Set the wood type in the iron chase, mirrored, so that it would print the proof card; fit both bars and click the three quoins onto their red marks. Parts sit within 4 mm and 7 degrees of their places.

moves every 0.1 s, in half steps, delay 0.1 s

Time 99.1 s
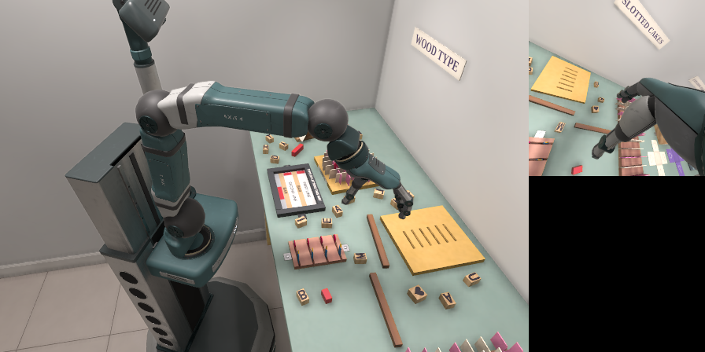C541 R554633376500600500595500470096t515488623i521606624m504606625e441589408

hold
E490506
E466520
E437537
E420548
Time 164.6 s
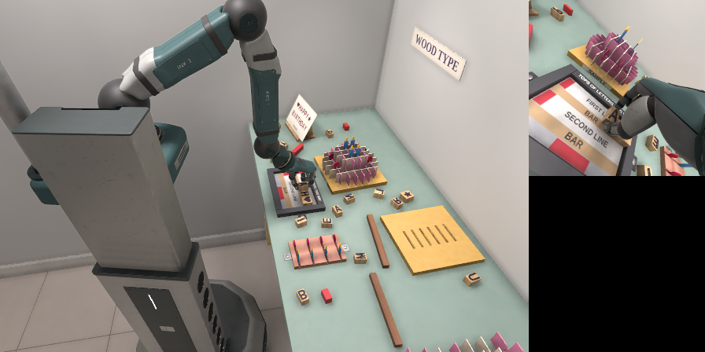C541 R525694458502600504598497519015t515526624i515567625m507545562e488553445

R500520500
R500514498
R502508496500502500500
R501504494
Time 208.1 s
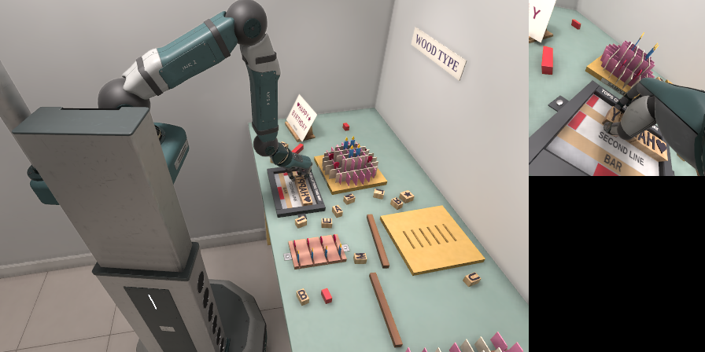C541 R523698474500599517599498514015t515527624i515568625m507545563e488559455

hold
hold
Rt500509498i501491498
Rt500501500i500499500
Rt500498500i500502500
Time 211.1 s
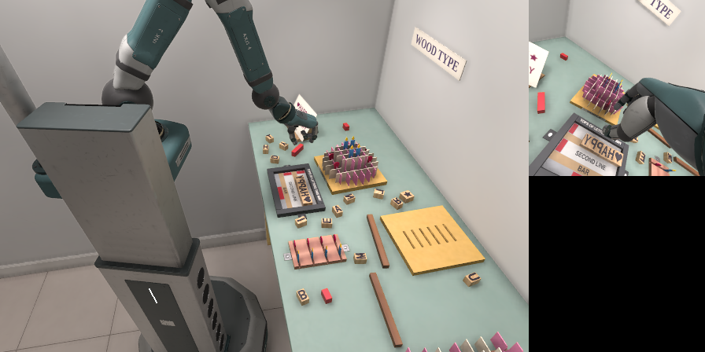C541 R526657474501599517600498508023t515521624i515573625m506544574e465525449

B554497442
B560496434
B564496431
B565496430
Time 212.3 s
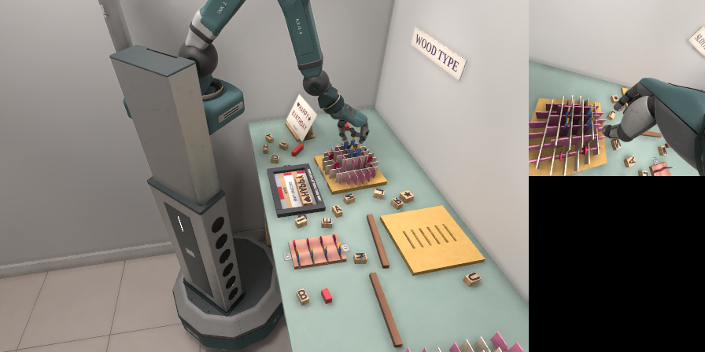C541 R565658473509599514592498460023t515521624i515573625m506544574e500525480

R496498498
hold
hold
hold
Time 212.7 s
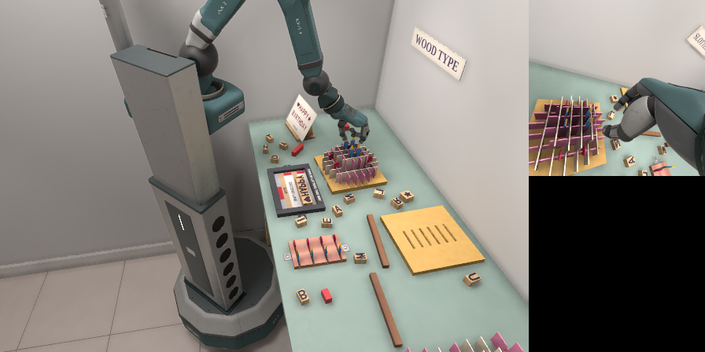C541 R565657473509599514591498459023t515521624i515573625m506544574e501525481

hold
hold
hold
hold
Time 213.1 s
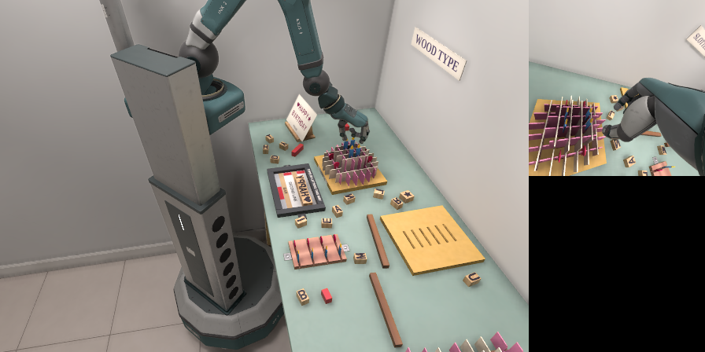C541 R565657473509599514591498459023t515521624i515573625m506544574e501525481

R509500495502504499500t500498500i500501500
R518500488505510496500
R533504477510518490500i500501500
R546506468513524487500t501499500
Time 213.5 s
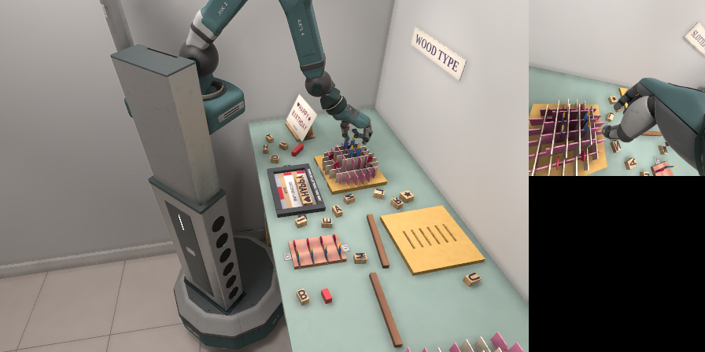C541 R568657471512598516589497454025t514519624i515574625m506544574e502526480

R553508463516528485500
R556512458518528484500
R555518457518528484500
R556524455516528482500
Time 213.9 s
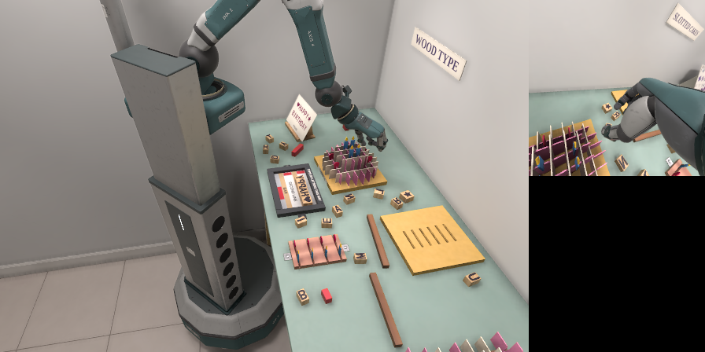C541 R579659465524594523579495439026t515519624i515575625m506544574e507532476

R555534454518528481500
R554546452518528481500
R550564453516524482500
R542580456515522483500
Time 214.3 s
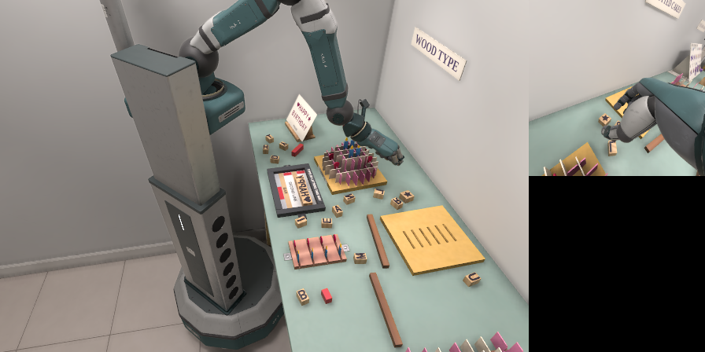C541 R593668455543585530562495422026t515519624i515575625m506544574e516543471

R531592465511516488500
R520592477507510492500
R508572488503506495500
R501546494
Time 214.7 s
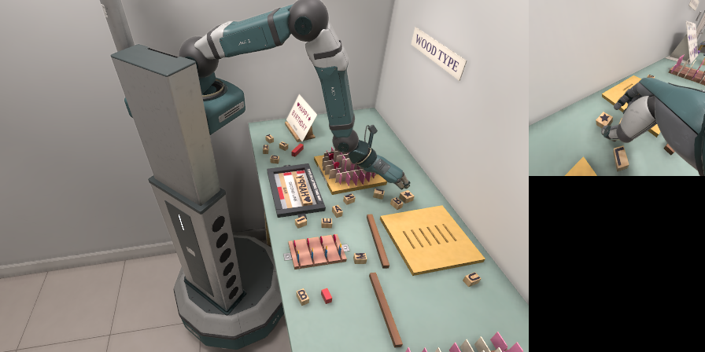C541 R600686449553579531554497416026t515519624i515575625m506544574e525563466

R498522497
hold
hold
hold
R510504500502500499500
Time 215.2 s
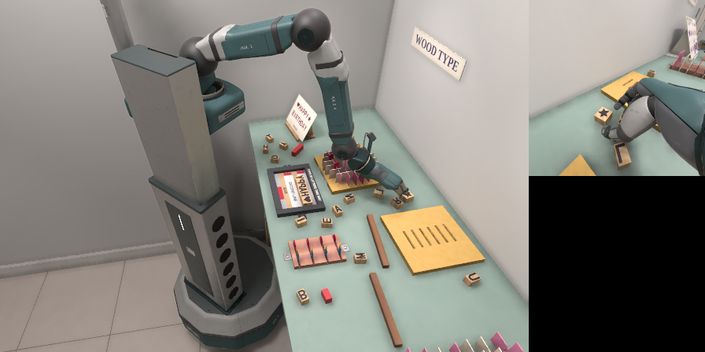C541 R600690448554579531553497415026t515519624i515575625m506544574e527569465

R522508498503502498500
R535512495503502495500
R540516496503502495500
R530526496502502496500
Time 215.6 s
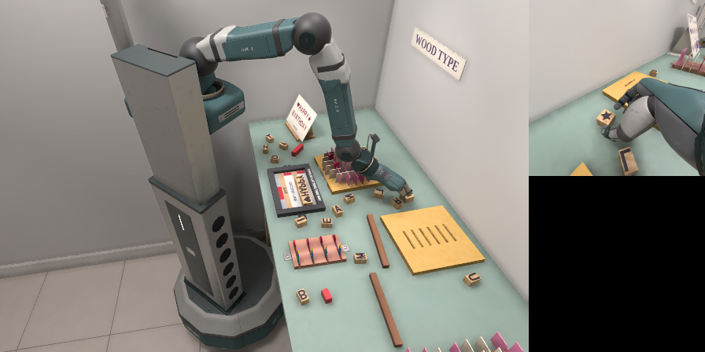C541 R604692448556577531552497415026t515519624i515575625m506544574e528572465

R518532496t500504500i500496500
R507528499
R503518500t500504500i500496500
R500510500t500504500i500496500m500500499
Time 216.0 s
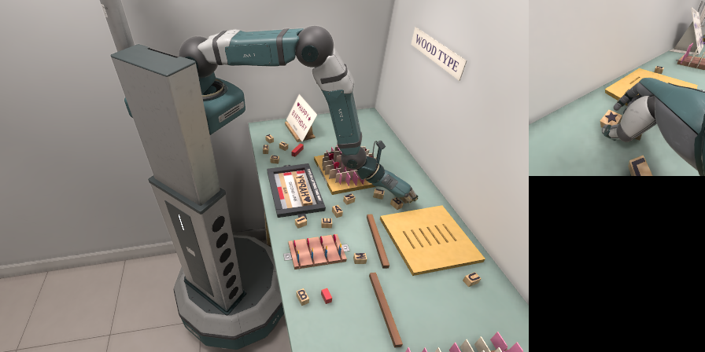C541 R609697447557576532552497414022t515522624i515572625m506544574e529580465

R499502498t500501500i500498500m500499500
Rt500505499i501494499m500500499
Rt501512498i502487497m500500497
R500502500t501516496i502484495m500500497
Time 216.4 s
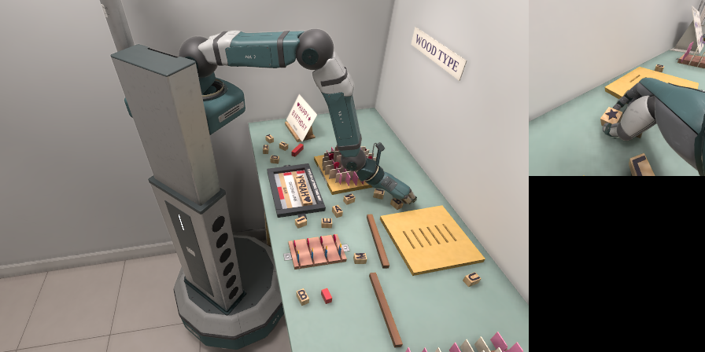C541 R609699447557576532552497414018t516524624i515570625m506543574e529581465

R500504500500500500500t501513497i501487497m500500497
R501502502498496504500t501511498i501489498m500500497
R501500502493492511500t500508498i500492498m500500497
R503500500490488516500t500506499i501494499m500500497
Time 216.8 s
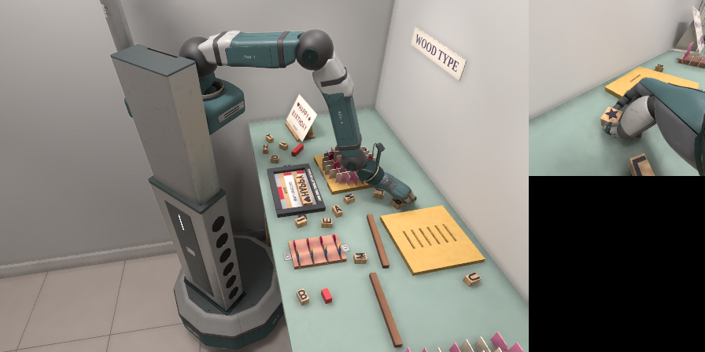C541 R609699447556576532552497415015t516526624i516568625m506544570e529581465

R504500502485484520500t499504499i500495499m500500497
R504500502483480521500t499503500i500497500
R504498502483478521500t499502500
R506498501482478519500t499501500i500498500m500500501
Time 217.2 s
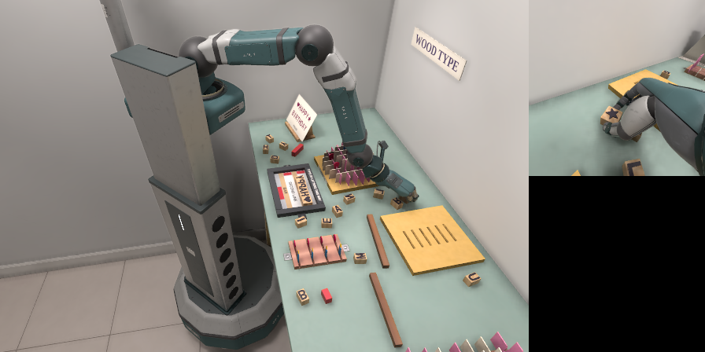C541 R609699447544585530561496420016t516525624i515568625m506544566e529578465

R506498501484478518500m500500503
R504498502482476516500
R504498502481476515500t500501500i501499500m500500503
R504498502483476514500m500500503
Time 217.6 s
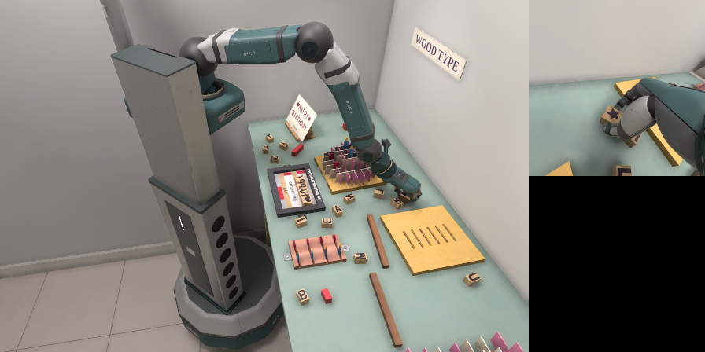C541 R609699447525594523575496434017t515524624i515569626m506543568e529577466

R502500503483476514500
R502500503485478510500i500499499m500500502
R502500503488484507500
R501500502494490505500t500501500
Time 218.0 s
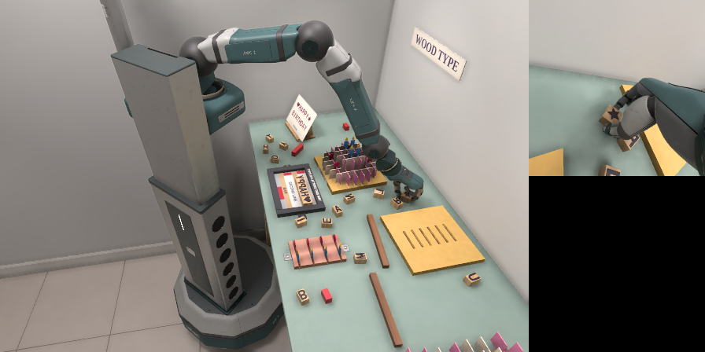C541 R609699448513598514586496448017t515524625i516569626m506543571e529576467

hold
hold
Rt501503499i500498500m500500501
Rt501508498i500492499m500500499
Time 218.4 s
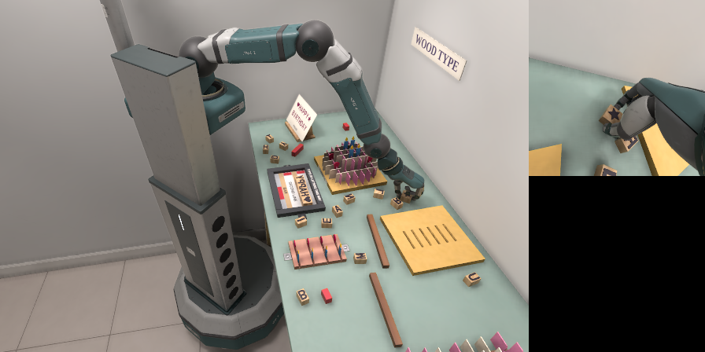C541 R609699448510599512588497452017t515524625i516569625m506543572e529576467

Rt501514497i501486497m500500497
Rt501517495i502482495
R500498500m500500497
R500488500t502518495i503482495m500500497
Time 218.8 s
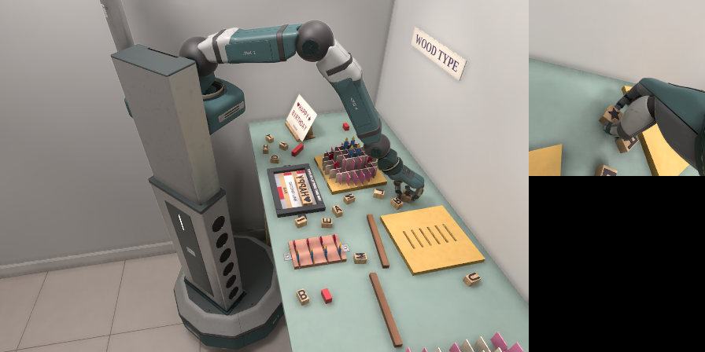C541 R609699448510599512588497452015t515526624i515567625m506543569e529576467

R500476500m500500497
R498454501m500500497
R500436500
R500424500m500501498
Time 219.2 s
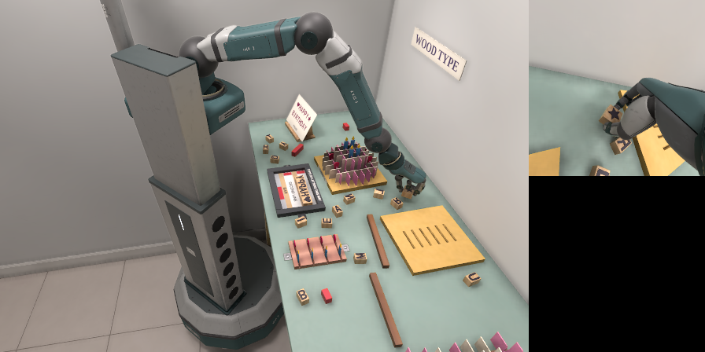C541 R609692448511599512588496452014t516526624i516567625m507543565e528572467

R500424500
R500436500
R500454500500500500500
R500476500
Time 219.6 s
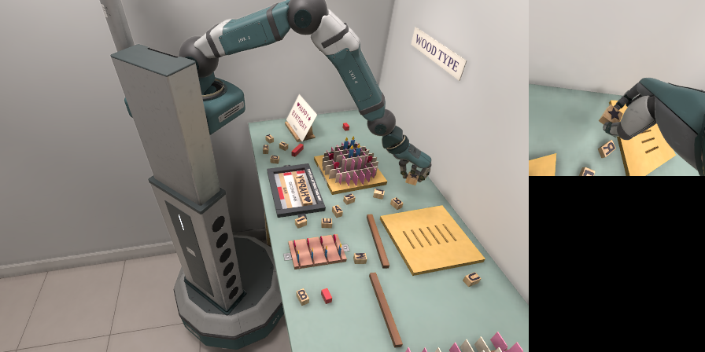C541 R609678448511599512588496452015t516526624i516567625m507544564e525560468

hold
Rm500501499
hold
B499500500
B493500496
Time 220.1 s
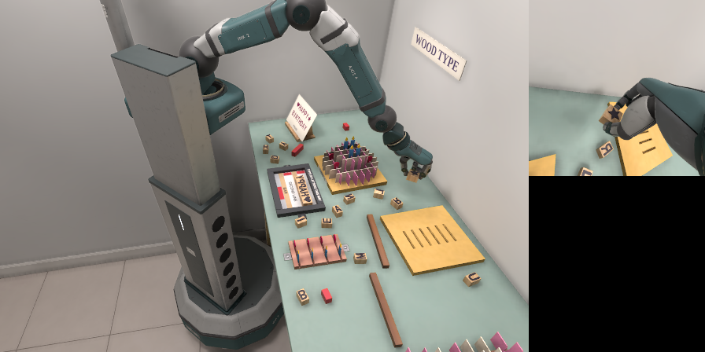C541 R609676448511599512588496452015t516526624i516567625m506545563e524557469

R500498500 B482500489
B468501477
B456502463
R498498494 B446503457
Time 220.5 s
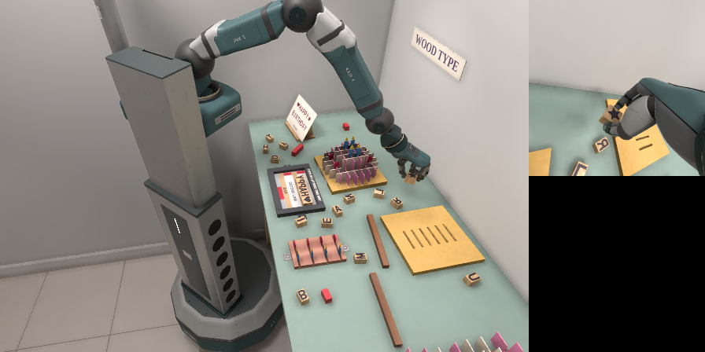C541 R605676442510599511588496452015t516526624i516567625m506545563e519557463

B440504455
B436505455
B436505457
B438505461
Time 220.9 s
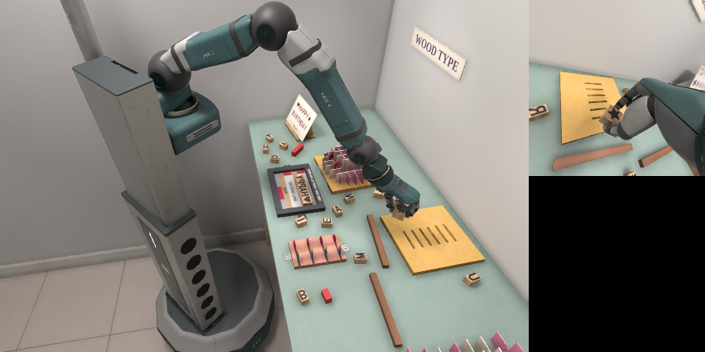C541 R584676404512599510582496442015t516526624i516567625m506545563e501557435

R499500501 B445504466
B453504473
B464503480
R502500501 B476503489
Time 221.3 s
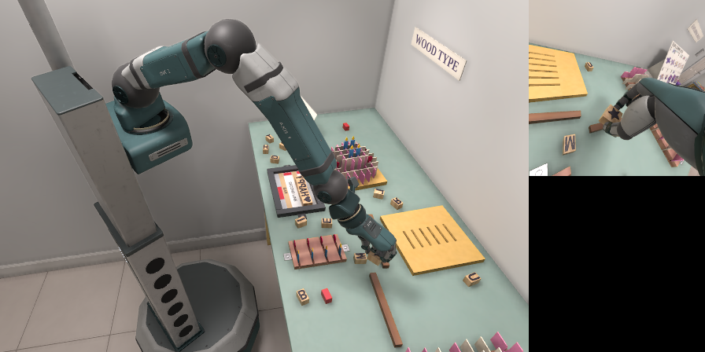C541 R562676374513599509576496435015t516526624i516567625m506545563e481557411

R505500504 B489503498
hold
hold
hold
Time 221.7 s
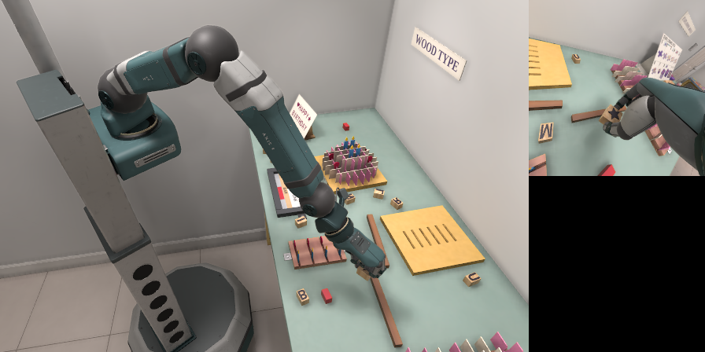C541 R554676365513599509574496433015t516526624i516567625m506545563e475557405

R497500498
hold
hold
hold
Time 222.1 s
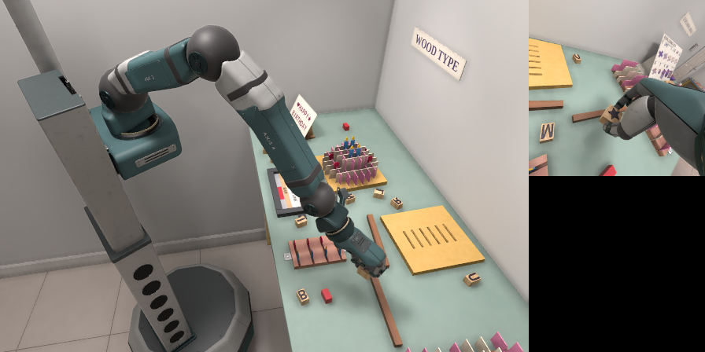C541 R554676365513599509574496433015t516526624i516567625m506545563e475557405

hold
R503500510499494504500 B500500500
R506500525495484509500
R510498546491470518500
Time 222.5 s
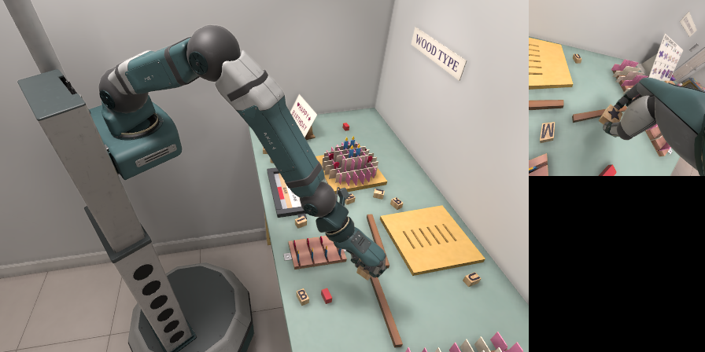C541 R554676365512599509575497434015t516526624i516567625m506545563e475557406

R513498561489458524500
R513500571488452529500
R512502575488448529500
R511500577488446529500
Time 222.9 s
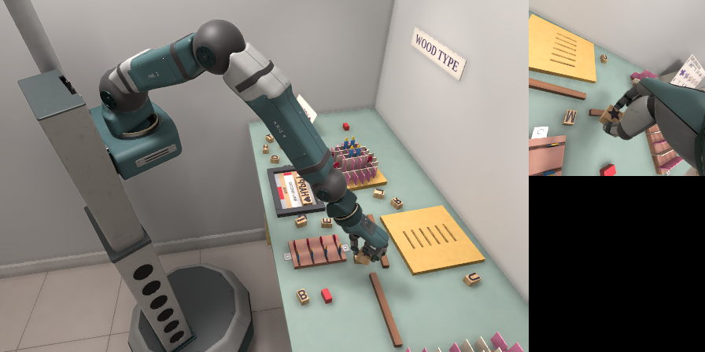C541 R555676377494600502590506457015t516526624i516567625m506545563e478556411

R508500577488446529500
R507502576489446527500
R502504575490446525500
R501502574492446524500
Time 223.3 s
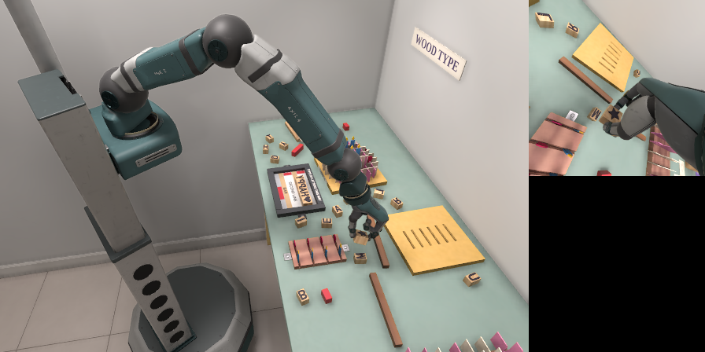C541 R556676392476596486597523494015t516526624i516567625m506545563e481557419

R498500574492446524500
R496502573493444525500
R493504573494444524500
R492504572494444521500
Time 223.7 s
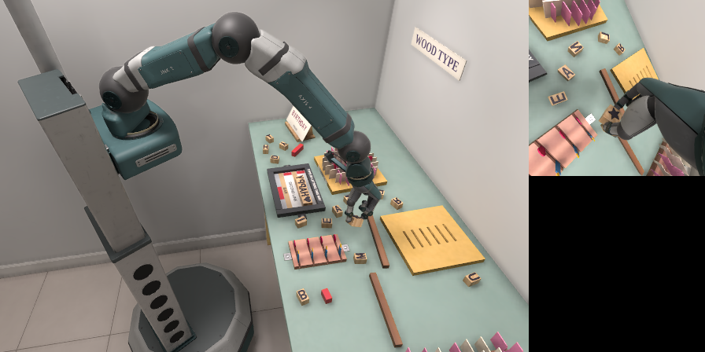C541 R556676407468590469586541531015t516526624i516567625m506545563e485558427

R489502570496442522500
R487502569496442522500
R486504567497444520500
R482504565500444520500
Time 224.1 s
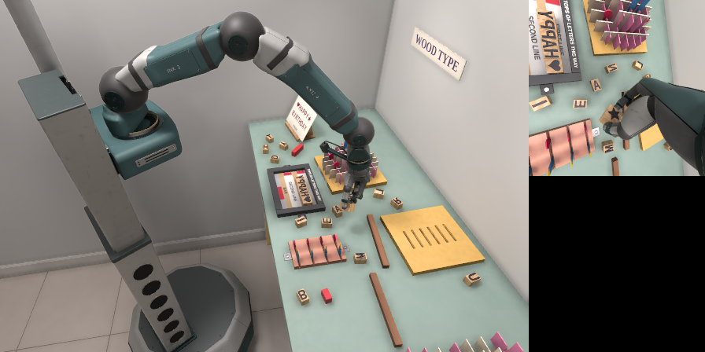C541 R553677421472583452558554561015t516526624i516567625m506545563e487560435

R481502564500442520500
R479502562501442521500
R478504561501444521500
R476504560502444520500
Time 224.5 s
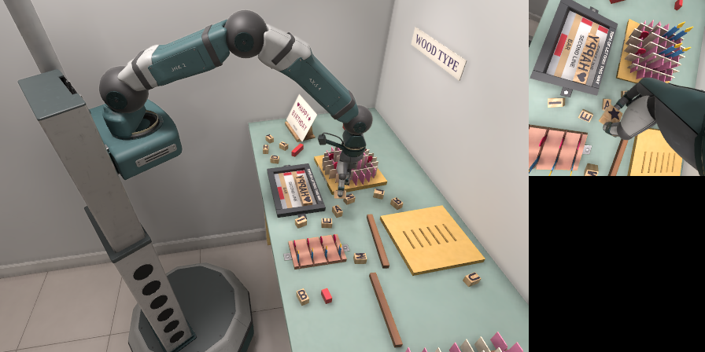C541 R550677434483580442519561577015t516526624i516567625m506545563e488562443

R473502558504442521500
R473502555506444522500
R474504553506444522500
R471504553508444522500
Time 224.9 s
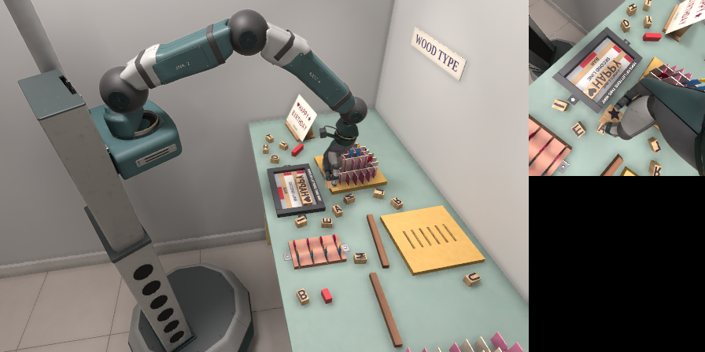C541 R545678447496580440476558578015t516526624i516567625m506545563e489564452

R469504552508444522500
R469504549510444523500
R469504547512446524500
R467506545512446524500t503518495
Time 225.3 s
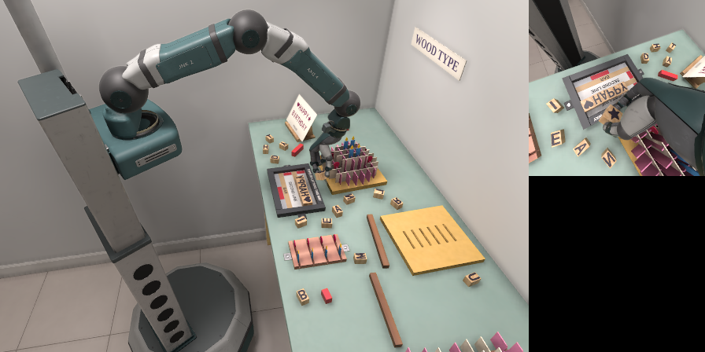C541 R539679459508584446437546563015t516526624i516567625m506545563e489566459

R467506545513446525500
R467506545515446527500
R466508544516448525500
R465512541518450526500
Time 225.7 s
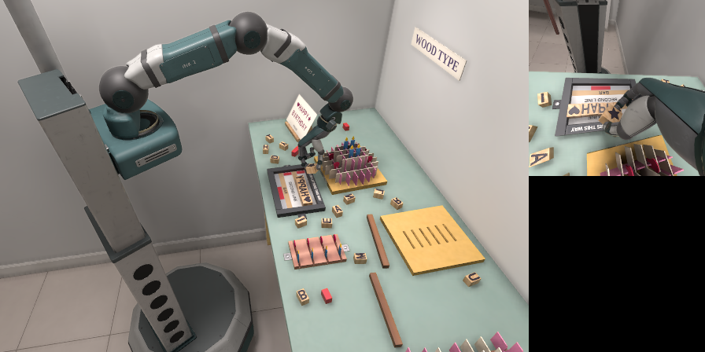C541 R532680469511590459410527535016t517526624i516567625m506545563e488569467

R465514539518450529500
R467518535516456528500
R474520530514462524500
R481522521512474517500
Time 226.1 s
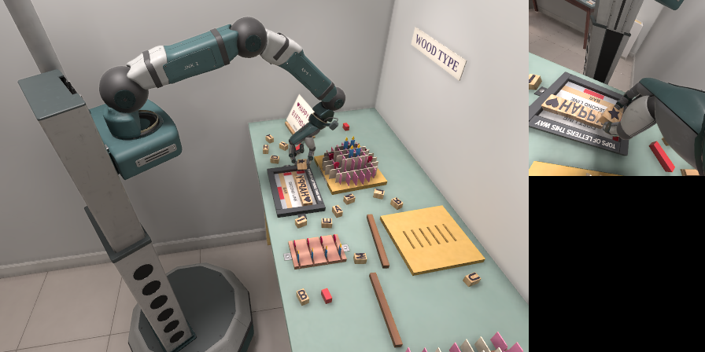C541 R525683478505596472400507505016t517526624i516567625m506545563e487575473

R487520510507484511500
R495512504
R497504500502498501500
R500500500
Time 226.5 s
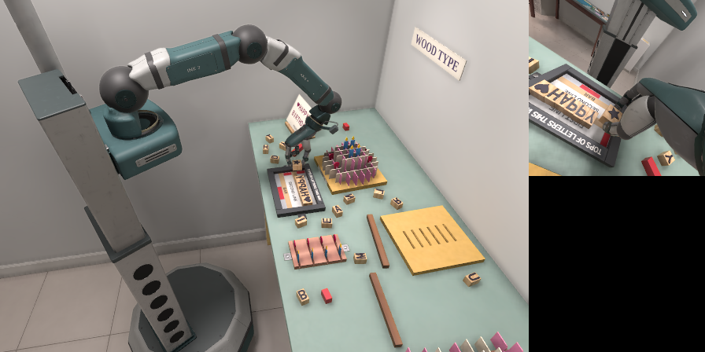C541 R521687482499598479401496488016t517526624i516567625m506545563e487580476

hold
hold
R501504498504496501500
R502508497510490503500
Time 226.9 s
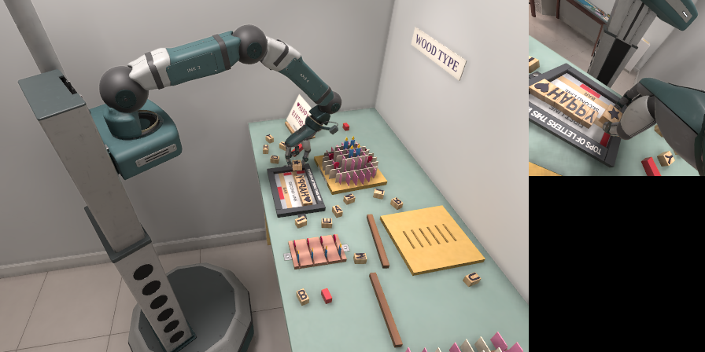C541 R521688482499598480401496488016t517526624i516567625m506545563e487579476

R504520495513486503500
R505532496513486503500
R504534498509490502500
R501532498
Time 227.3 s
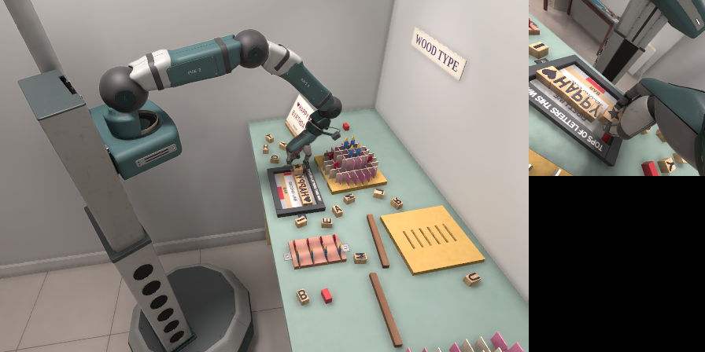C541 R522693482498599489403495478016t517526624i516567625m506545563e488582475

R500522500
R498516499
R501508496
R501504493500502500500t501518495
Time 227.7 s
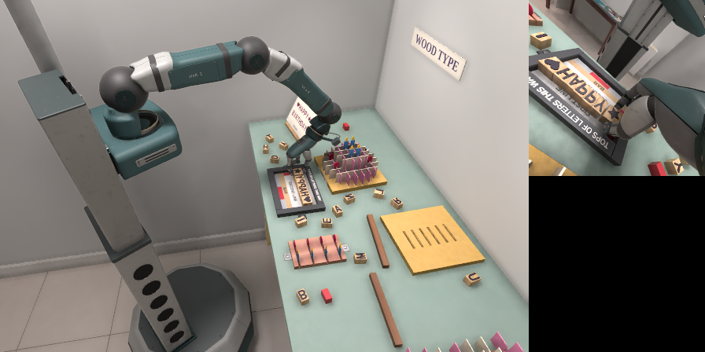C541 R522697482498599490403495477016t517526624i516567625m506545563e489586475

R501502496
hold
hold
hold
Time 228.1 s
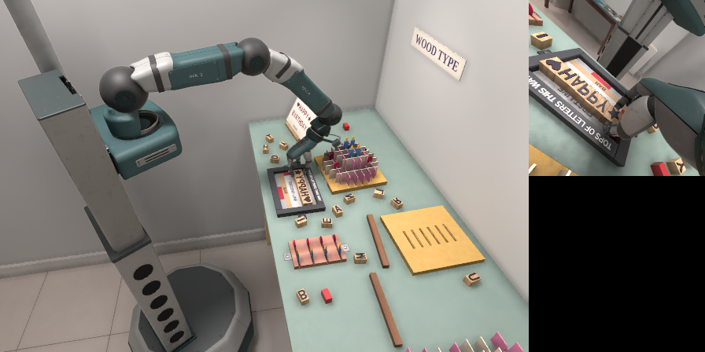C541 R522698481498599490403496478016t516526624i516567625m506545563e489587474

Rt500509498i501491498
Rt501500500i500499500
Rt500498500i500502500
Rt500496500i500504500
hold
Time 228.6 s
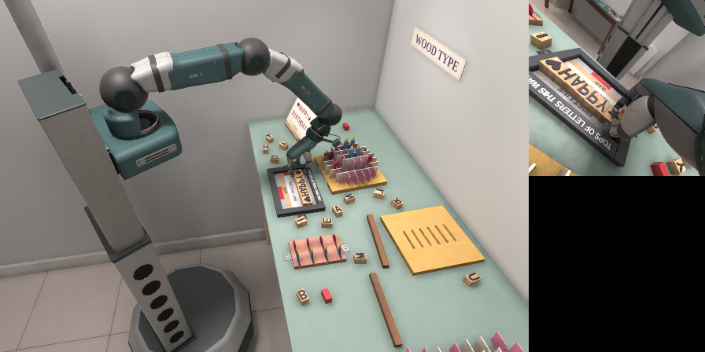C541 R522698481498599490403496478018t517524624i515568626m506545563e489587474

Ri500503500m500500501
Rm500499502
hold
R500494500t500498500m500500501
R500484500
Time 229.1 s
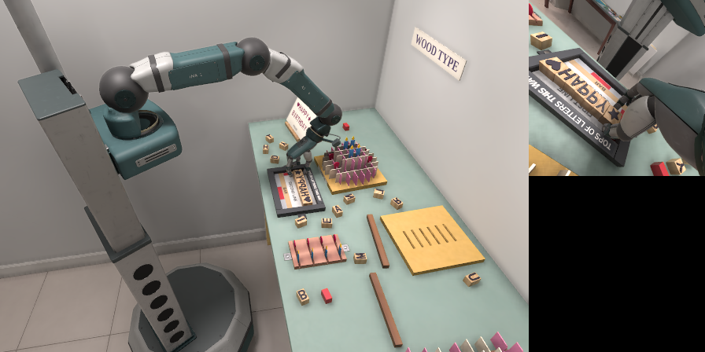C541 R522698481498599490403496478021t516522624i515573626m506545565e489587474

R502472497500502497500m500500502
R508462493498506493500t499500500m500499505
R520458480494518488500m500500506
R537458465488534476500m500500506
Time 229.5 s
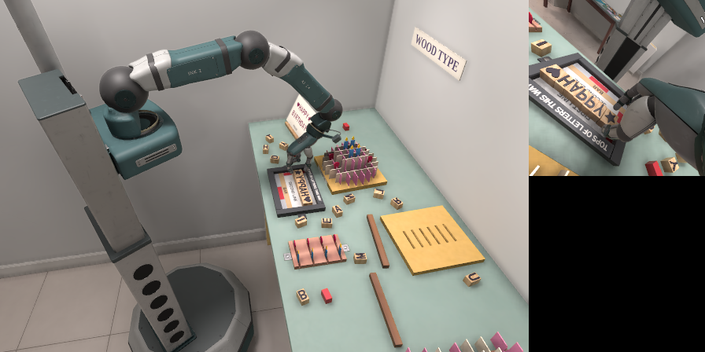C541 R523692480500599489402498480023t516521624i515573626m506544567e488581474

R548464451486546469500t500504501i500495500m500500505
R551472448486550469500m500499503
R550482445486550469500t500505500
R549486444489550469500t500504499i500496499
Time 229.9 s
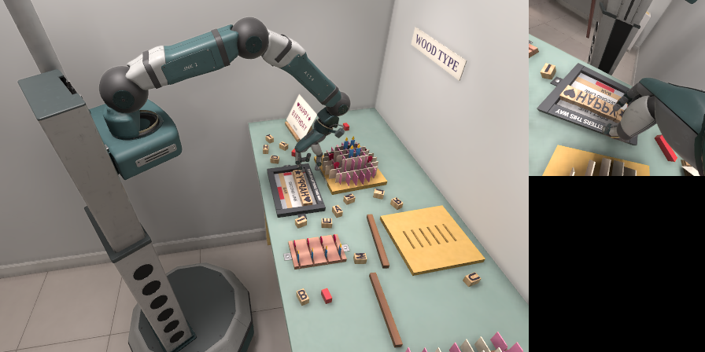C541 R531685472513597480401514505020t516522625i516570626m507544573e489572466

R547490443491552470500t500509498i501490498m500500498
R545492442491552470500t499500500i499500500m499500500
R544496440492554471500i499503501m500500501
R542496436494554472500
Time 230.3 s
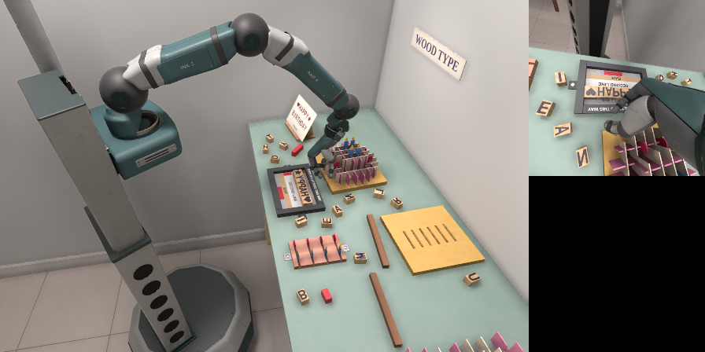C541 R543682457524589462419540542008t516530624i516563625m506543573e489567458

R542496434495554474500t500499500
R540498432495554474500
R538500431497554472500
R537500427498554473500
